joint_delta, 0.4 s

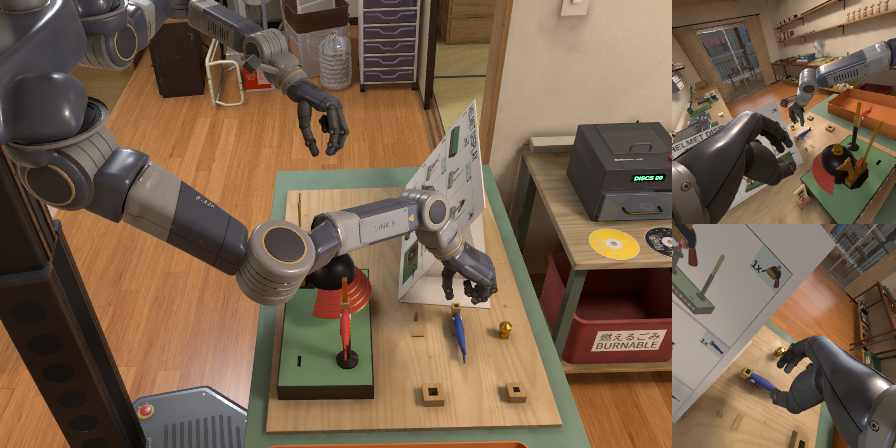R joints 21 65 -84 45 46 -53 46, 678 -186 127, -11 2 -99, 98 -19 -11, 32, tips 15 23 124, 24 70 125, 7 70 125, -10 40 66, -22 39 60. L joints 60 86 -101 111 88 -24 24, 464 65 330, -3 -49 -87, -83 49 -25, 19, tips 15 -30 125, 24 -63 125, 6 -63 126, -10 -40 66, -21 -39 60. Torso joints 716. Base. Camera 310 -951 975, 13 77 -63, 98 -19 -3

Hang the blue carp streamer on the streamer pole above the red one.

R495494499489495512501501t500500500i500500500l500500500 L500499500499501500499501t500500500i500500500m500500500r500500500l500500500 B500500500
